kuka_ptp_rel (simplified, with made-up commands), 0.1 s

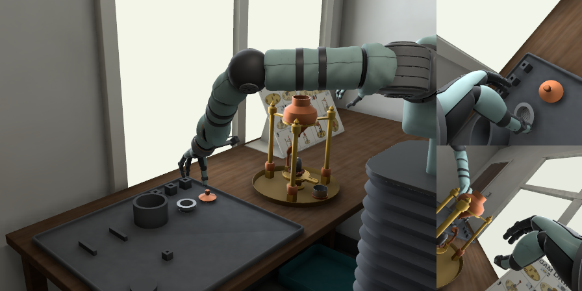R joints 6 63 -15 106 -51 39 95, 440 -249 242, 34 61 -72, 47 55 69, 33, tips 13 17 104, 20 61 105, 5 62 105. L joints 80 58 -115 80 55 -24 82, 572 316 100, -1 0 -100, -100 5 1, 72, tips 13 3 104, 20 -81 105, 5 -81 105. Torso joints 328. Base. Camera -377 1195 698, 65 -67 -36, -72 -70 0

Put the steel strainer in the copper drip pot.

R: GRIP(32.9)
L: PTP_REL {A1 -1.64, A2 -1.18, A3 0.21, A4 -2.86, A5 -0.29, A6 1.43, A7 -0.50}
